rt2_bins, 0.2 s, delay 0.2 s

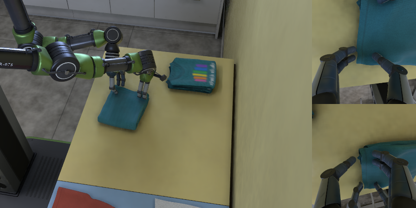R 557 221 793, -11 -11 -99, -10 -99 12, 38, tips 0 -28 145, 12 27 147, -12 27 147. L 436 229 793, 14 -11 -98, -12 -99 9, 38, tips 0 28 145, 12 -27 147, -12 -27 147. Base. Camera 777 -811 1994, -10 63 -77, 99 16 0

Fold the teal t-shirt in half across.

0 127 126 125 128 128 128 178 128 128 128 128 128 128 128 128 128 128 129 125 130 128 128 178 128 128 128 128 128 128 128 128 128 128 128 128
